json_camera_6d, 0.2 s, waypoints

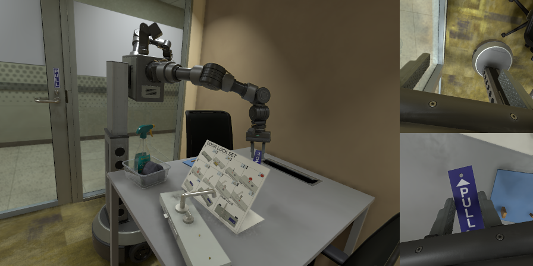R 281 111 1005, 1 99 16, -91 -5 41, 37. L -319 -533 1954, -10 96 26, 54 27 -79, 110. Base. Camera 1313, 10 -96 -26
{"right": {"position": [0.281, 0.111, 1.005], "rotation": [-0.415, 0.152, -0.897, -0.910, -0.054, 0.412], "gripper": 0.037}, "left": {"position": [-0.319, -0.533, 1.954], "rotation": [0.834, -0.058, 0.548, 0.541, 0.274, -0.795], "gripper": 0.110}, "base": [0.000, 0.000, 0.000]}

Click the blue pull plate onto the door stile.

{"right": {"position": [0.294, 0.098, 0.980], "rotation": [-0.179, 0.132, -0.975, -0.983, 0.027, 0.184], "gripper": 0.027}, "left": {"position": [-0.319, -0.533, 1.953], "rotation": [0.834, -0.058, 0.548, 0.542, 0.274, -0.795], "gripper": 0.110}, "base": [0.000, 0.000, 0.001]}
